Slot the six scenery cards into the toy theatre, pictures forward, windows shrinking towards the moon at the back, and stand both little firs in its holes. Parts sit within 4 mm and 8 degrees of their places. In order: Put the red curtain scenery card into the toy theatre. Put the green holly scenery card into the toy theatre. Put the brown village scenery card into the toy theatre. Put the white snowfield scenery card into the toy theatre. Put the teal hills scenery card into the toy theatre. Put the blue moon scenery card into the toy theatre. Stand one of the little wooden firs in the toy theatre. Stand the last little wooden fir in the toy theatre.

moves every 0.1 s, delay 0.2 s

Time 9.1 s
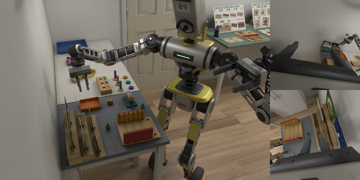C534 R432671500521584450404508472028e460658579 L579606422406523474473499596110e650662446

R481527496507498505500
R489520497
R495513499
R499506499
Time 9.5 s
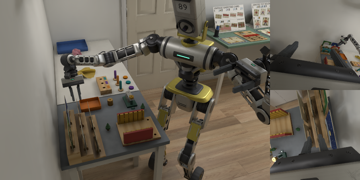C534 R422684498517591462405505469024e459656570 L579606422406523474473499596110e650662446

hold
hold
hold
R503509498500500501500
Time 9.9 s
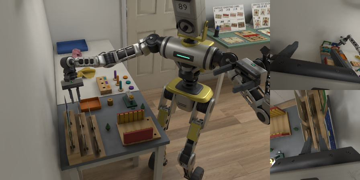C534 R421686498516591462405504469024e460657569 L579606422406523474473499596110e650662446

R505519496500500502500
R505521496499501503500
R504517496
R502510498
